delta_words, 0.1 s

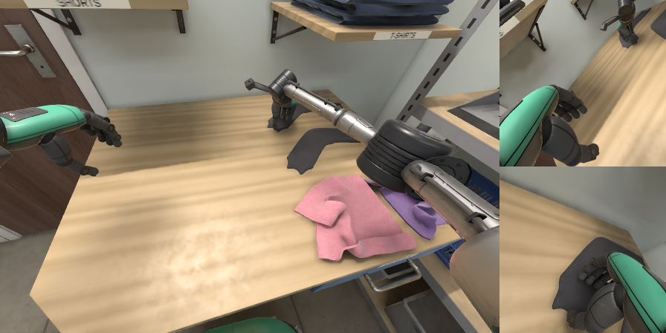R 124 413 626, 2 100 5, 36 -5 93, 51, tips 15 14 124, 21 79 125, 4 79 125, -13 80 122, -27 82 110. L -268 259 260, 8 96 25, -27 26 -93, 51, tips 15 -14 125, 21 -80 126, 4 -80 126, -13 -80 122, -28 -82 110. Base. Head -12 36. Camera 1232, 3 73 68, 100 -4 0

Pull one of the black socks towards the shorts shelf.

R down 3 near 1 open 1t500500500i500500500m500500500r500500500l500499500 L right 0 open 1t500500500i500500500m500500500r500500500l500500500 B500500500
